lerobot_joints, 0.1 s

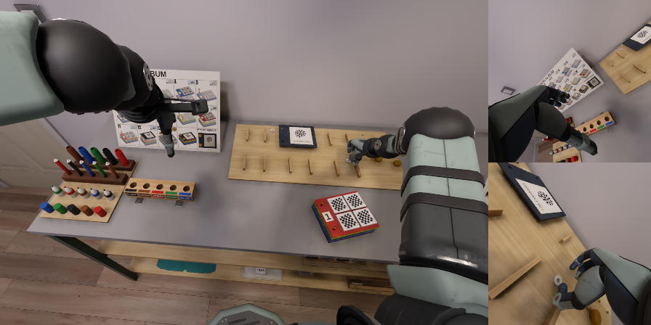R joints 108 30 -26 67 -28 3 -10, 569 -522 832, 5 -1 -100, 98 -20 5, 19, tips 14 18 91, 14 61 91, 5 37 62, -8 34 55. L joints 158 13 53 110 53 -19 3, 475 61 1153, 0 0 -100, -100 0 0, 81, tips 13 10 103, 18 -89 104, 3 -89 105, -11 -90 102. Torso joints 729. Base. Camera 129 -18 1457, 62 -13 -77, -21 -98 0
{"right_j1.pos": 107.6, "right_j2.pos": 30.4, "right_j3.pos": -26.3, "right_j4.pos": 67.4, "right_j5.pos": -28.3, "right_j6.pos": 3.0, "right_j7.pos": -9.7, "right_grip.pos": 23, "right_thumb_x.pos": 13.6, "right_thumb_y.pos": 17.7, "right_thumb_z.pos": 90.6, "right_index_x.pos": 13.8, "right_index_y.pos": 61.4, "right_index_z.pos": 91.3, "right_middle_x.pos": 5.3, "right_middle_y.pos": 36.7, "right_middle_z.pos": 62.2, "right_ring_x.pos": -8.3, "right_ring_y.pos": 33.9, "right_ring_z.pos": 55.2, "left_j1.pos": 157.9, "left_j2.pos": 13.0, "left_j3.pos": 53.2, "left_j4.pos": 109.7, "left_j5.pos": 53.2, "left_j6.pos": -19.1, "left_j7.pos": 3.1, "left_grip.pos": 100, "left_thumb_x.pos": 12.6, "left_thumb_y.pos": 10.3, "left_thumb_z.pos": 103.3, "left_index_x.pos": 17.8, "left_index_y.pos": -89.0, "left_index_z.pos": 104.3, "left_middle_x.pos": 3.4, "left_middle_y.pos": -89.5, "left_middle_z.pos": 105.3, "left_ring_x.pos": -10.6, "left_ring_y.pos": -90.1, "left_ring_z.pos": 102.1, "t1.pos": 729.1, "forward.pos": 0.0, "left.pos": 0.0, "turn_left.pos": 0.0}

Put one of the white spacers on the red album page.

{"right_j1.pos": 104.4, "right_j2.pos": 30.9, "right_j3.pos": -24.6, "right_j4.pos": 65.8, "right_j5.pos": -27.8, "right_j6.pos": 4.6, "right_j7.pos": -9.3, "right_grip.pos": 23, "right_thumb_x.pos": 13.7, "right_thumb_y.pos": 17.7, "right_thumb_z.pos": 90.6, "right_index_x.pos": 13.8, "right_index_y.pos": 61.8, "right_index_z.pos": 91.4, "right_middle_x.pos": 5.4, "right_middle_y.pos": 36.7, "right_middle_z.pos": 63.0, "right_ring_x.pos": -8.5, "right_ring_y.pos": 33.7, "right_ring_z.pos": 55.9, "left_j1.pos": 157.9, "left_j2.pos": 13.0, "left_j3.pos": 53.2, "left_j4.pos": 109.7, "left_j5.pos": 53.2, "left_j6.pos": -19.1, "left_j7.pos": 3.1, "left_grip.pos": 100, "left_thumb_x.pos": 12.6, "left_thumb_y.pos": 10.3, "left_thumb_z.pos": 103.3, "left_index_x.pos": 17.8, "left_index_y.pos": -89.0, "left_index_z.pos": 104.3, "left_middle_x.pos": 3.4, "left_middle_y.pos": -89.5, "left_middle_z.pos": 105.3, "left_ring_x.pos": -10.6, "left_ring_y.pos": -90.1, "left_ring_z.pos": 102.1, "t1.pos": 729.1, "forward.pos": 0.0, "left.pos": 0.0, "turn_left.pos": 0.0}
